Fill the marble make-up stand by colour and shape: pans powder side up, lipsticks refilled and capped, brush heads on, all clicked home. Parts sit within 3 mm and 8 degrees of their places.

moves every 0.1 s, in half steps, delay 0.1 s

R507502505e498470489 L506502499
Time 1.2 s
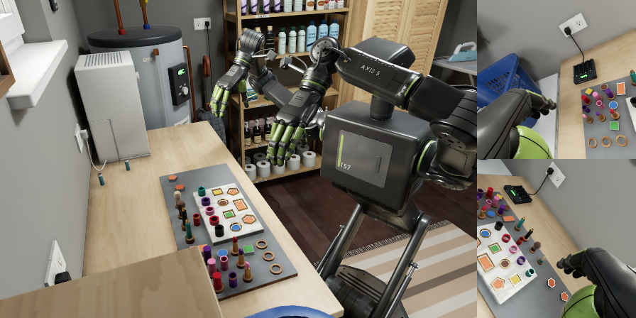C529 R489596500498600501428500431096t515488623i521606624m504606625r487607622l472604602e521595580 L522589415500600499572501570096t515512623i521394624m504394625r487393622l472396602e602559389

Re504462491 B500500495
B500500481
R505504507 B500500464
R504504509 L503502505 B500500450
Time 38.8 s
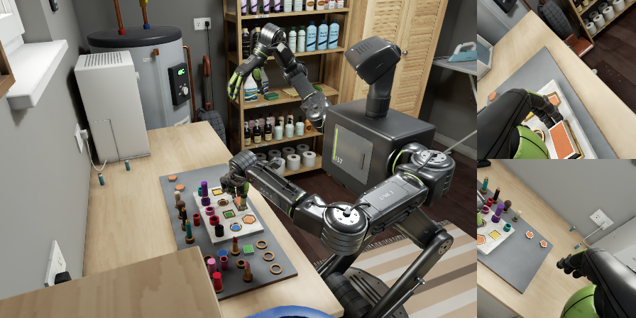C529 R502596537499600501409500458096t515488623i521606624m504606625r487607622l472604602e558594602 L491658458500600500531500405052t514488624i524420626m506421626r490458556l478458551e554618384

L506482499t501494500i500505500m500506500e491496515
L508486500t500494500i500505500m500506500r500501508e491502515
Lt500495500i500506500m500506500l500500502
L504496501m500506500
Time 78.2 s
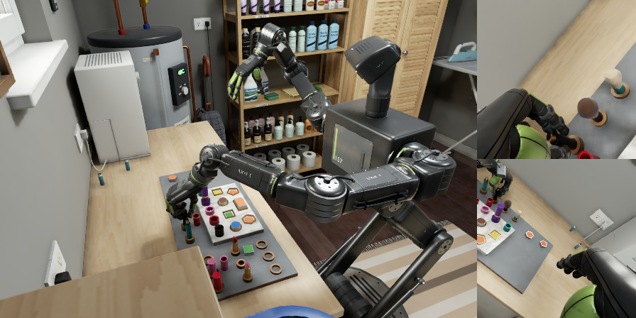C529 R502596538499600501409500458096t515488623i521606624m504606625r487607622l472604602e559594602 L451652436500600499600500503010t515468625i525444626m507443626r490460566l478461560e546609399

Lt501489497i498505498m499504498r500499498l501500498
L513496509t502485496i499506498m499503498r500500497l501500497
L513478509t502487496m500504498
L517456507t501488496i499507497m500506497r500500497l501500497
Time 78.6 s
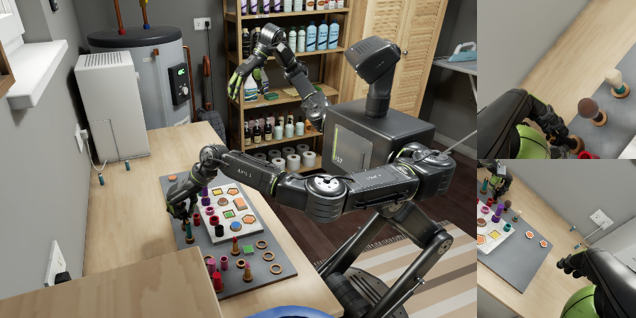C529 R502596538499600501409500458096t515488623i521606624m504606625r487607622l472604602e559594602 L451652436500600499600500503007t515466624i524444626m506443625r490460564l479461558e546608399

L533442500500502500500t501488496r500500497
L551438488i498508497l500500498e506478491
L574452478t502487496r500500497l500500498e522484459
L591472471l500500498
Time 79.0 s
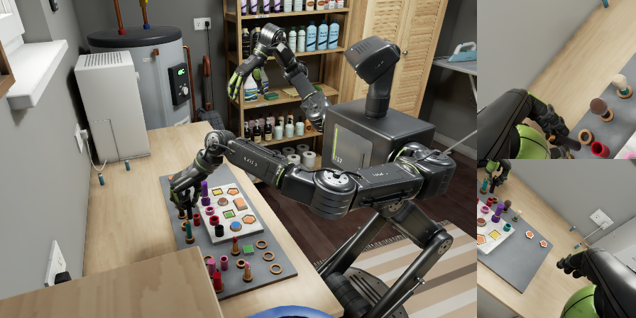C529 R502596538499600501409500458096t515488623i521606624m504606625r487607622l472604602e559594602 L457639433500600499600500504007t514466624i524445625m506444625r491460561l479461555e549602395

L595484463t502485495i498509497m499507496r500500497l500499498
L586494464t502483495m499508497r499499498l500499498
L559510477
L530526492r499499499l500499499
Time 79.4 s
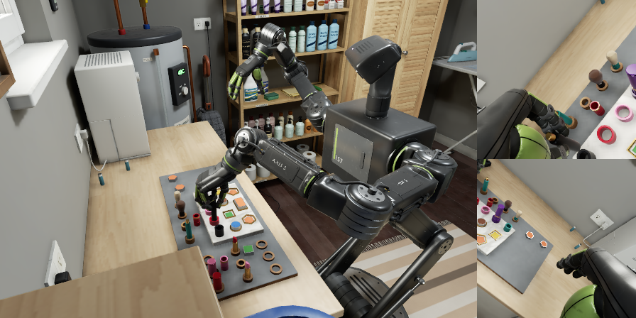C529 R502596537499600501409500458096t515488623i521606624m504606625r487607622l472604602e559594602 L476636426499600499600501503006t514466624i525445626m506444625r490460558l479460553e559601378

L512522500i497510496m500508496r500499499l500499499
L506508501
hold
Lt503484494r500499499l500499499
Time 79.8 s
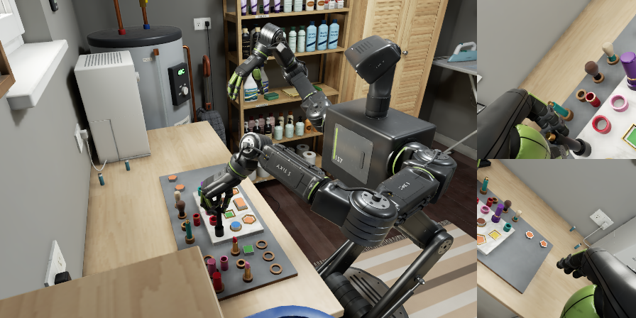C529 R502596538499600501409500458096t515488623i521606624m504606625r487607622l472604602e559594603 L477640425500600499600500503006t514466624i524445626m506444625r490459557l478459552e561603375

hold
hold
L504502499
hold
L504502499
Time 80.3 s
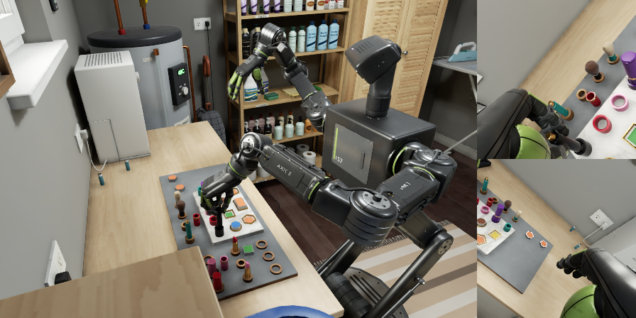C529 R502596538499600501409500458096t515488623i521606624m504606625r487607622l472604602e559594603 L477640425500600499600500503006t515466624i524445626m506444625r490458556l478458551e562603375

hold
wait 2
L504510501500500502500
L502518502499500504500
L504524501
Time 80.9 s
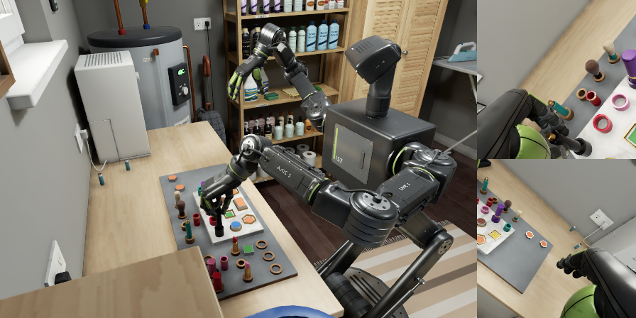C529 R502596538499600501409500458096t515488623i521606624m504606625r487607622l472604602e559594603 L477641425499600499600501503006t515466624i524445626m506444625r490458556l478458551e562603375

L504526501e488520512
L504530501
L506530501
L506520501
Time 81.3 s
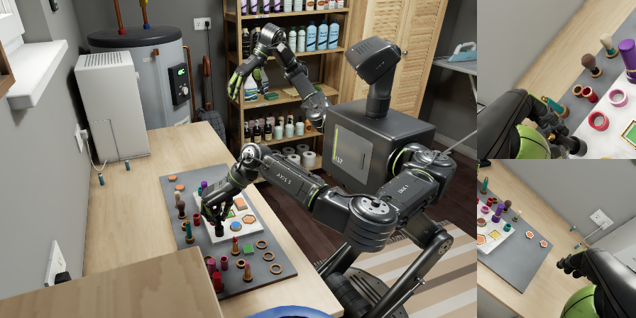C529 R502596538499600501409500458096t515488623i521606624m504606625r487607622l472604602e559594602 L477647425498600499600502503006t515466624i524445626m506444625r490458556l478458551e562606374

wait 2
Lt502488496i498507497m500505497r500499500
L504500501t500496499i499503499m500502499
Lt500501500i500499500m500499500r500501500
Lt500503500i500497500m500497500r500501500
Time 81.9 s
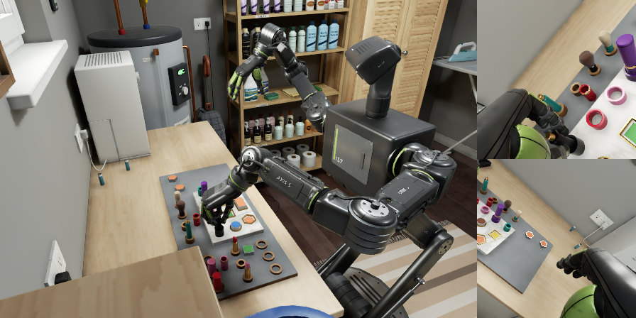C529 R502596538499600501409500458096t515488623i521606624m504606625r487607622l472604602e559594602 L477649425499600499600501503008t514467624i524444626m506444625r490457556l478458551e562607374

Lt500505500i500495500m500495500
L506498501t501508500i501488500m500490500r500501504l500502504
L506480501t501505500i500490500l500501503
L506458501t501501500i500495500m500495500r500501507l501502506
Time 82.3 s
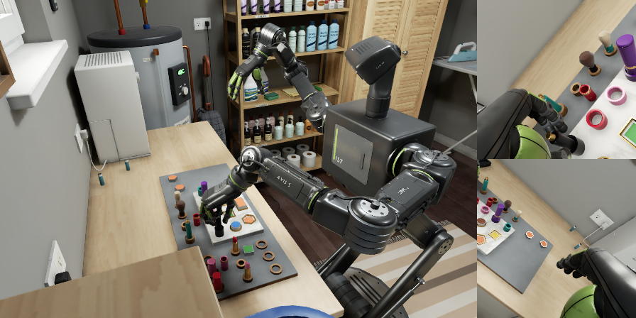C529 R502596538499600501409500458096t515488623i521606624m504606625r487607622l472604602e559594602 L477648425499600499600501503022t515473624i524436626m506436625r490459558l478459553e562607374

L506438503500506500500i499500500l500500503
L501436506500512500500t500502500i499498500m500497500r500500504l500500503
L480460521502520498500l500500502
L457494541502526498500i500498500r500500502
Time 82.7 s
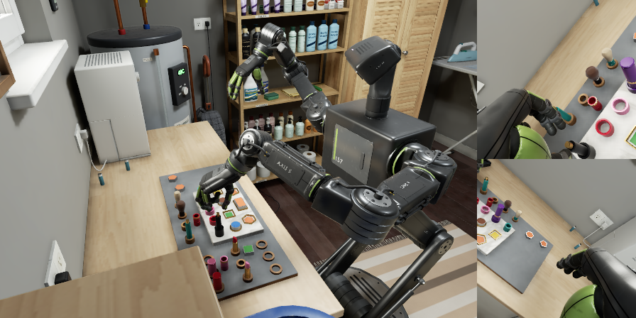C529 R502596538499600501409500458096t515488623i521606624m504606625r487607622l472604602e559594602 L476635426498600499600501496027t515474624i523432626m506432625r490460564l478460557e562602375

L445520553500530500500l501501502e441524574
L442536556500532500500e441530582
L452550548500530500500
L467558534500526502500
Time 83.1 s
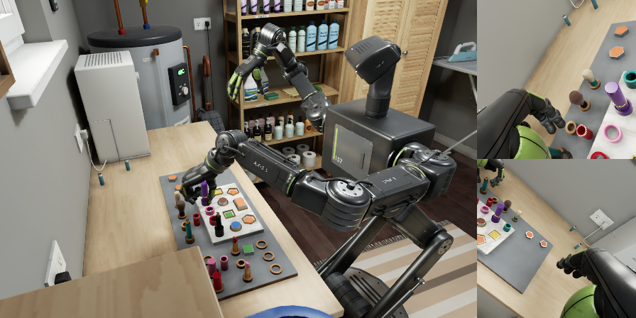C529 R502596538499600501409500458096t515488623i521606624m504606625r487607622l472604602e559594602 L463640437500600499596500473030t515476624i524431626m506430625r490460566l479461559e553603386

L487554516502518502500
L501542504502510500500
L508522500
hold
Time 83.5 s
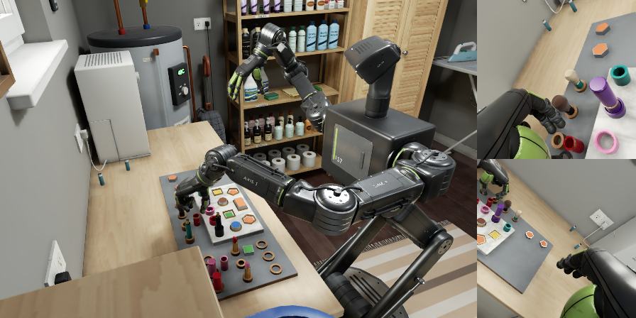C529 R502596537499600501409500458096t515488623i521606624m504606625r487607622l472604602e559594602 L459651440500600500593500462030t515476624i524431626m506430625r490460566l479461559e549611392

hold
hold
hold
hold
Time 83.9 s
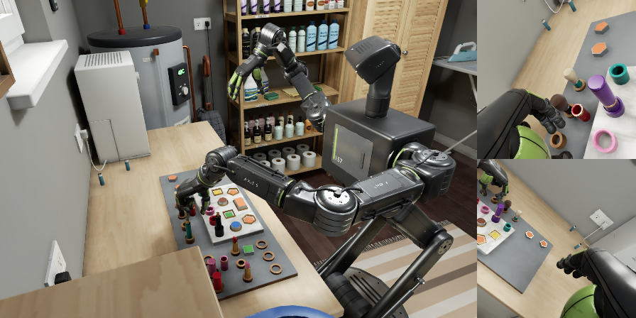C529 R502596538499600501409500458096t515488623i521606624m504606625r487607622l472604602e559594602 L459651440500600500593500462030t515476624i524431626m506430625r490460566l479461559e549611391

hold
L506498499
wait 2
L506500501
L506496501
L508476502500502502500
L511452496500504502500
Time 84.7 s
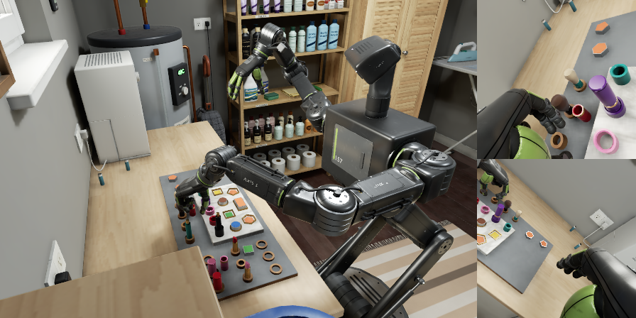C529 R502596538499600501409500458096t515488623i521606624m504606625r487607622l472604602e559594602 L458651440500600500593500462030t515476624i524431626m506430625r490460566l479461559e549611392

L524442472500506500500
L537446446500510500500
L547464424500510500500e521500467
L554484413500510500500e526508458
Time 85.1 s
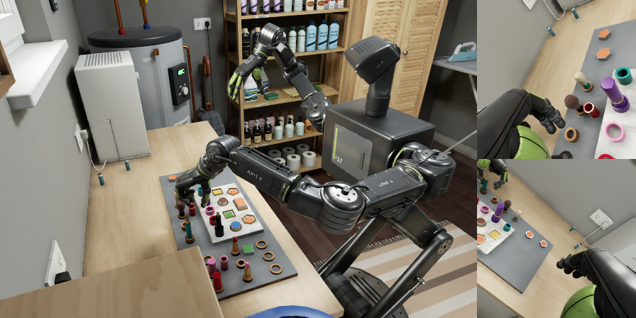C529 R502596538499600501409500458096t515488623i521606624m504606625r487607622l472604602e559594602 L462639434499600500591501458030t515476624i524431626m506430625r490460566l479461559e552607387

L556494411500510500500e528520459
L554498409500510500500e532520461
L555506407500510498500
L552508410500510500500
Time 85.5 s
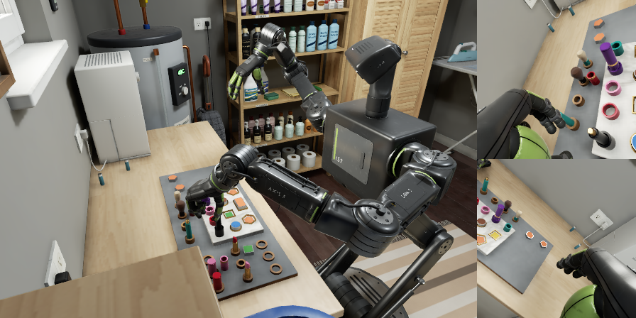C529 R502596537499600501409500458096t515488623i521606624m504606625r487607622l472604602e559594602 L473637414499600500588501452030t515476624i524431626m506430625r490460566l479461559e564608371

L542534429500510500500
L530560449500508500500
L517562475500506500500
L507548493
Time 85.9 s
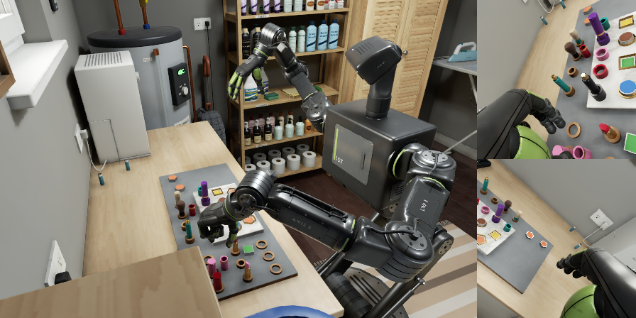C529 R502595537499600501409500458096t515488623i521606624m504606625r487607622l472604602e559594602 L481644398499600500584501445030t515476624i524431626m506430625r490460566l479461559e575615362

L506526501
L506508501
hold
L504500501
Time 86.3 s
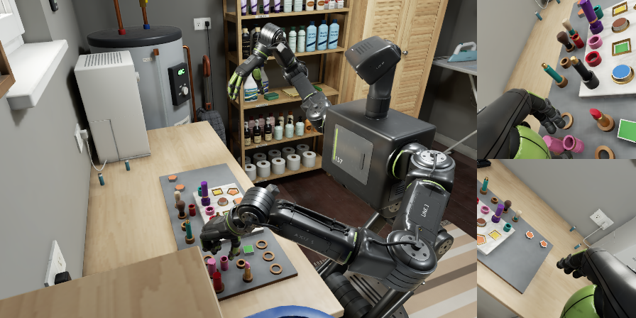C529 R502596538499600501409500458096t515488623i521606624m504606625r487607622l472604602e559594602 L482651397499600500583501444030t515476624i524431626m506430625r490460566l479461559e576618362

L504504501
L504518501500500498500
L504532501t500496500i500506500m500505500
L504532503e469514523
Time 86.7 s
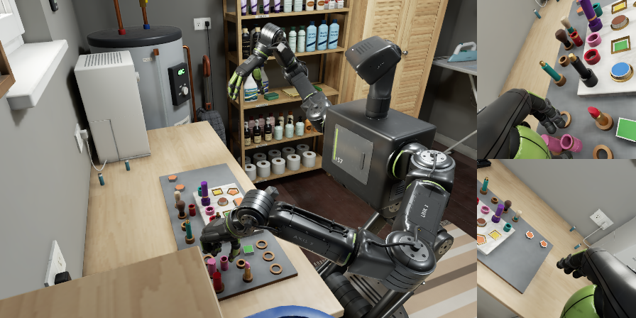C529 R502596538499600501409500458096t515488623i521606624m504606625r487607622l472604602e559594602 L482654397500600500583500444030t515476624i524431626m506430625r490460566l479461559e576619362

L506524501i500506500m500505500
L506512501t500497501i500506500m500505500
Lt500497500i500506500m500505500
L504500501t500496500i500506500m500505500
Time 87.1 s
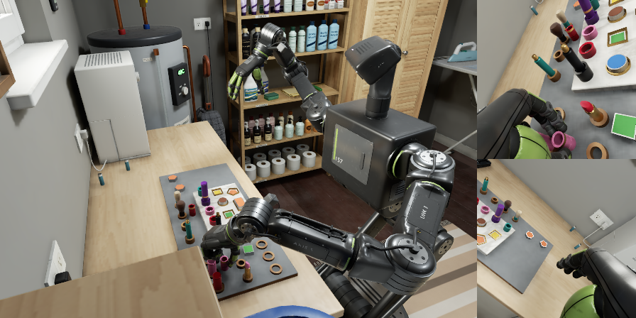C529 R502596537499600501409500458096t515488623i521606624m504606625r487607622l472604602e559594602 L482658397500600500583500444018t515471625i524439626m506437625r490460566l479461559e576621362

Lt500499500i500502500m500505500
Lm500505500
Lt500496499i499504499m500501499
L506496499t501490497i499507498m500502498r500500499l500500499
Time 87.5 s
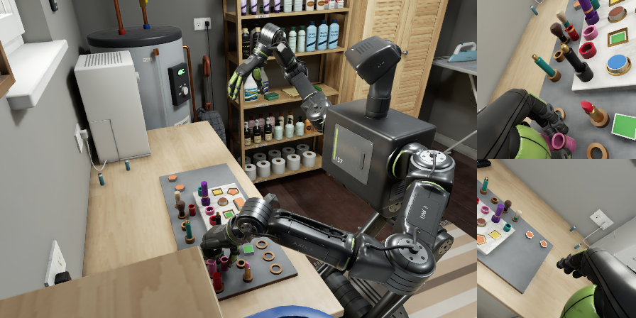C529 R502596538499600501409500458096t515488623i521606624m504606625r487607622l472604602e559594602 L482658397500600500583500444015t515472625i524441626m506442626r490460566l479461559e576621362

L506478499t501487496i499508497m500503497r500500497l500500497
L504452501498498500500t502486496m500505497l501500497
L504424503498496500500r500500497
L503406507500494502500t502488497i498507498r500500497l501499498
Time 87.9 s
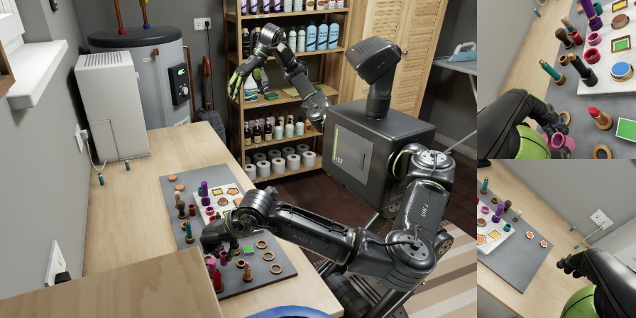C529 R502596537499600501409500458096t515488623i521606624m504606625r487607622l472604602e559594602 L482651397500600499584499445012t515469624i525443626m506441625r490460563l479461556e576618362

L499404524502492502500m500505498l500500498
L495418548500492500500r500500497l500500498e447454545
L486448575500492500500r500500497l500500498e436462555
L480476592500492500500
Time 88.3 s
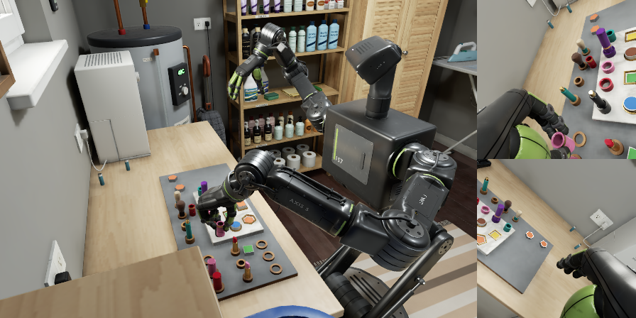C529 R502595537499600501409500458096t515488623i521606624m504606625r487607622l472604602e559594602 L480632404499600499587500450012t515469624i524443626m506441625r491460560l479460554e572608365

L478494602500494500500r499499498l500499498
L478500602500494500500
L481500600502494500500
L481502600502494502500r500499499l500499499
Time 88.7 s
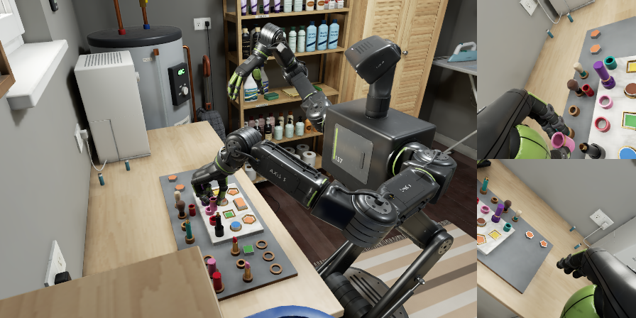C529 R502596538499600501409500458096t515488623i521606624m504606625r487607622l472604602e559594603 L474630426500600499589500454012t515469624i524443626m506441625r490459558l479459552e561603375

L481512598500492502500e443500583
L482526592500492500500e450506582
L489554565500492502500r500499499e462528560
L497578534502492502500e478550530
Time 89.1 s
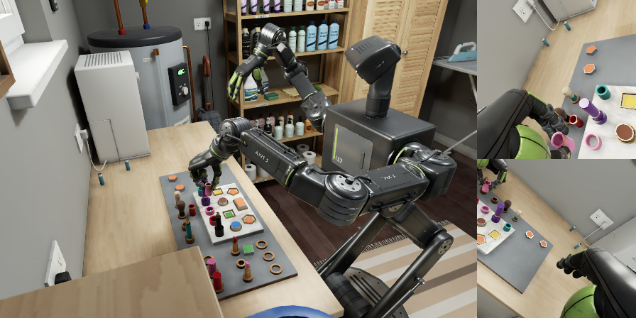C529 R502596538499600501409500458096t515488623i521606624m504606625r487607622l472604602e559594602 L468634447500600499591500459012t515469624i524443626m506441625r490458557l478459551e552601389

L504572511t502487496i498508497r500499499
L506550501
L506526499
hold
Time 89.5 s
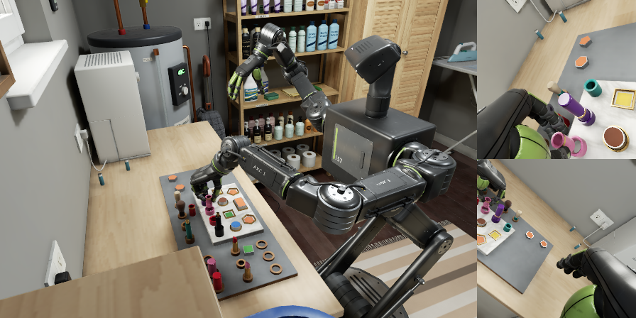C529 R502596537499600501409500458096t515488623i521606624m504606625r487607622l472604602e559594602 L468648449499600500592501462012t515469624i524443626m506441625r490457556l478459551e550608390

L506500501
hold
hold
L504506499506498499500
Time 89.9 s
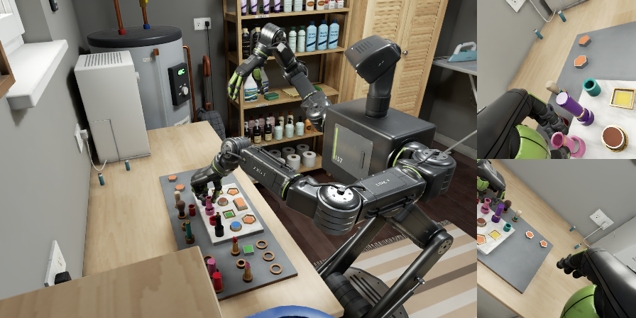C529 R502596538499600501409500458096t515488623i521606624m504606625r487607622l472604602e559594603 L468648450499600500592501462012t515469624i524443626m506441625r490457556l478459551e550609390

L504514499511500496500
L504518499509500498500
L506516501
L508518502
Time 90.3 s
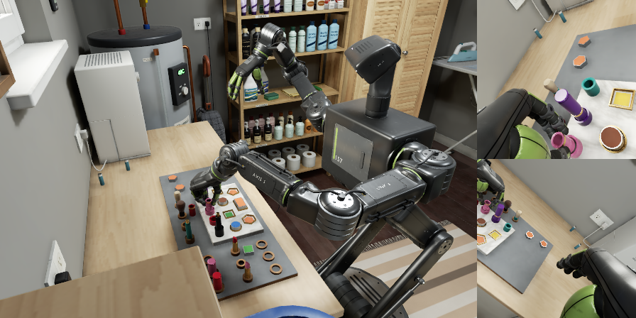C529 R502596537499600501409500458096t515488623i521606624m504606625r487607622l472604602e559594603 L467651450500600506593502462012t515469624i524443626m506441625r490457556l478459551e551612389

L506524499t503486496i498508497
L506516499
hold
Lt502485496i498509497m499506498
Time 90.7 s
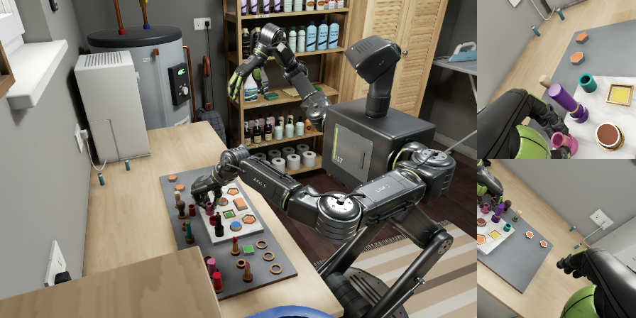C529 R502596538499600501409500458096t515488623i521606624m504606625r487607622l472604602e559594603 L468654450500600506593502462012t515469624i524443626m506441625r490457556l478459551e551614388

hold
Lt502489497i498507498m500505499
L504500501t501496499i499502499m501501499
Lt500501500i500499500m501499500
Lt500503500i500497500m500497500
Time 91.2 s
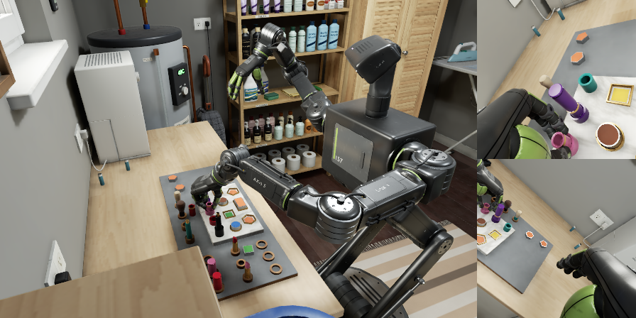C529 R502596538499600501409500458096t515488623i521606624m504606625r487607622l472604602e559594603 L467654450500600505593502462013t515470624i524442626m506441625r490457556l478459551e551614388

Lt500505500i500495500m500495500
Lt500508500i501487500m500491500r500500503l500500503
L506496499t500505500i500491499r500501504l500501503
L506478499500496500500t500501500m500496500r500502507l501502506
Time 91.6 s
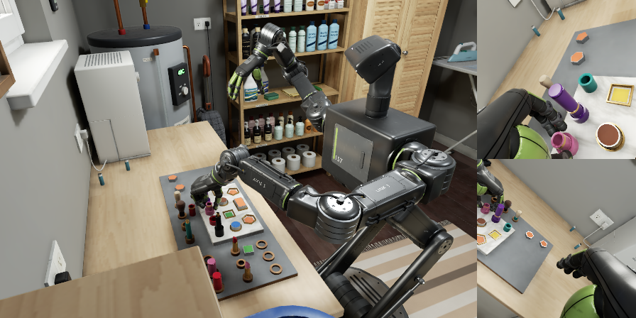C529 R502596538499600501409500458096t515488623i521606624m504606625r487607622l472604602e559594602 L467654450501600505593502462027t515476624i525433626m507434625r490458557l478459552e551614389

L506460501500490500500t500502500i499497499m500496500r500501504
L508450502498480500500r500500504l500500503
L508448502498468498500t500502500i500498500r500500502l500500502
L509448498500464498500r500500502l500500502e488466530
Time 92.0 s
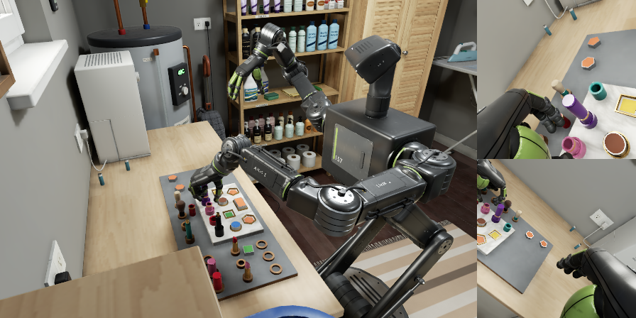C529 R502596538499600501409500458096t515488623i521606624m504606625r487607622l472604602e559594603 L468646449500600505596501474034t515478624i524429625m507429625r490459563l479460557e551609389

L512454492500462500500r500500502
L520464483498462500500r500500502
L525474478498464498500r500501501
L526482472498464498500
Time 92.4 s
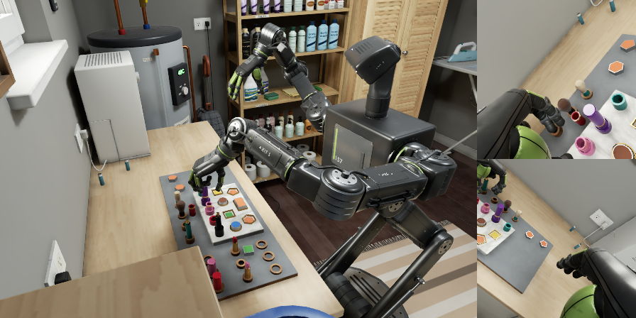C529 R502596538499600501409500458096t515488623i521606624m504606625r487607622l472604602e559594602 L470636447499600505600501502035t515478624i524428625m507428625r490459566l479460559e551600391

L528488471498462500500
L530494469498462500500
L533498468500462498500
L536500462500462498500e500498500
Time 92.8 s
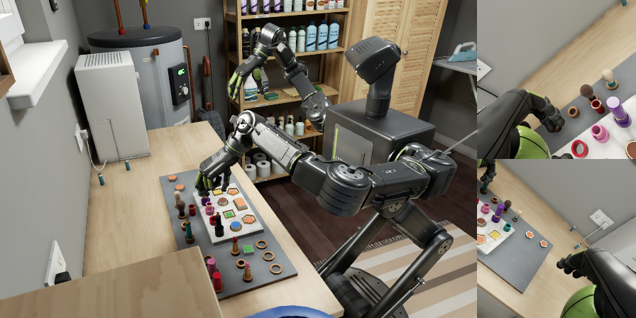C529 R502596538499600501409500458096t515488623i521606624m504606625r487607622l472604602e559594602 L475634440499600504595500531035t515478624i524428625m507428625r490460566l479460559e553596389

L536500460498464498500
L536498460498464498500
L538500461498462498500
L538502461498462498500
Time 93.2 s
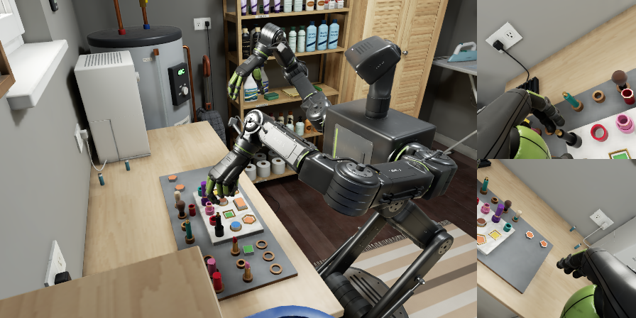C529 R502596538499600501409500458096t515488623i521606624m504606625r487607622l472604602e559594602 L482633431498600503582500557035t515478624i524428625m507428625r490460566l479460559e556593386

L538502461500462498500
L536502460500462498500e500500498
L536504462498462498500e504482503
L533506466498464498500e504472509
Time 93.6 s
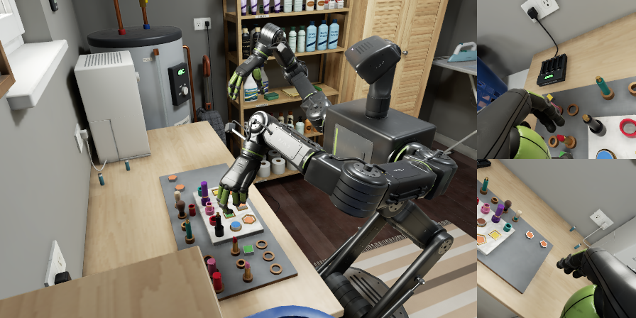C529 R502595537499600501409500458096t515488623i521606624m504606625r487607622l472604602e559594602 L489634422499600502562499578035t515478624i524428625m507428625r490460566l479460559e558592383

L530508471498464498500e501472516
L527512475500462500500e499476518
L525518476500462500500e492484523
L520526479498462498500e481504523
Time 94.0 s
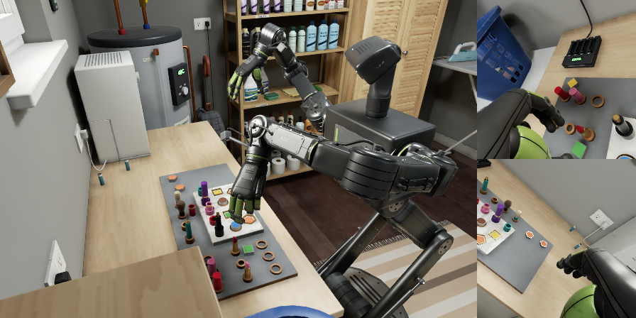C529 R502596538499600501409500458096t515488623i521606624m504606625r487607622l472604602e559594602 L495636415499600501537500593035t515478624i524428625m507428625r490460566l479460559e562583384

L518534483498462498500e471526521
L514544491500464498500e467534524
L509550496500464498500e465526534
L506552499500462498500e460532539
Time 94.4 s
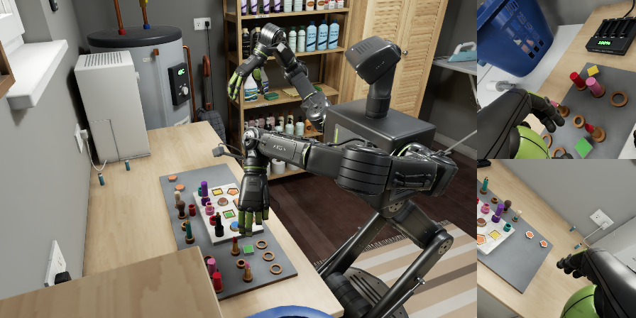C529 R502596537499600501409500458096t515488623i521606624m504606625r487607622l472604602e559594602 L497644412500600500509500600035t515478624i524428625m507428625r490460566l479460559e560582386

L506552501500464500500
L506550501500472500500
L506542501500482500500
L506524501500490500500
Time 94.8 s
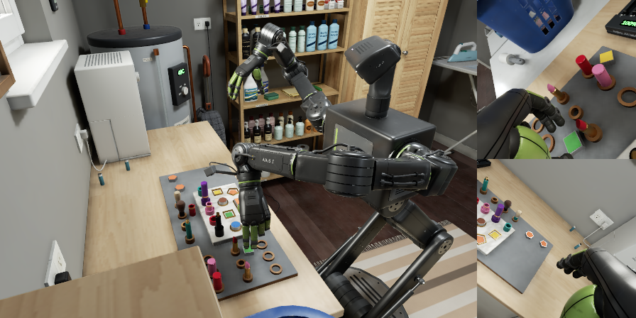C529 R502596538499600501409500458096t515488623i521606624m504606625r487607622l472604602e559594602 L497655411500600500485501599035t515478624i524428625m507428625r490460566l479460559e555587391

hold
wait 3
L506502501
hold
hold
